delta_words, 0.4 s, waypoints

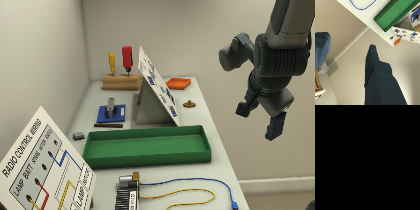R 199 333 878, 0 67 74, -51 -64 58, 62. Base. Camera 657, -2 34 94, 100 5 0

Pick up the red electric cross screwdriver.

R right 0 tipaway 0 B495395617
